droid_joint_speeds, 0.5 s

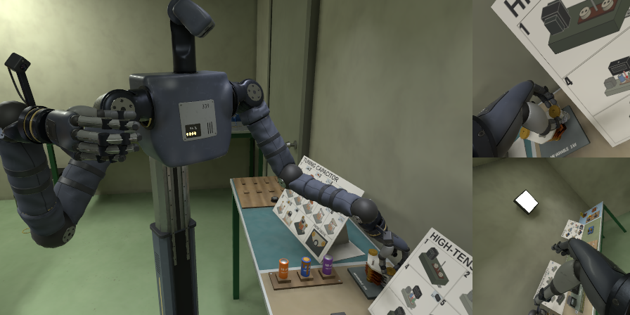R joints 13 36 44 129 91 -77 74, 423 -316 602, 32 95 -4, 95 -32 -1, 96, tips 15 -12 123, 21 106 124, 4 106 125, -13 107 122, -28 104 102. L joints 24 18 -13 73 -12 -77 67, 593 372 84, 0 -1 -100, -54 -84 0, 27, tips 16 -24 125, 24 -66 124, 6 -67 125, -10 -40 60, -22 -40 54. Torso joints 929. Base. Camera 939 -496 711, -75 58 -32, 62 79 0

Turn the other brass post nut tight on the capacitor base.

[0.00, 0.00, 0.01, 0.02, 0.00, 0.00, 0.01, 0.00, 0.000, 0.000, 0.000, 0.000, 0.000, 0.000, 0.000, 0.000, 0.000, 0.000, 0.000, 0.000, 0.000, 0.000, 0.000, 0.36, -0.27, 0.17, -0.58, -0.38, -0.44, 0.85, 0.93, -0.002, -0.030, -0.007, -0.002, 0.007, -0.001, 0.000, 0.009, -0.003, 0.000, -0.001, 0.002, 0.001, 0.000, 0.002, 0.000, 0.000, 0.000, 0.000]
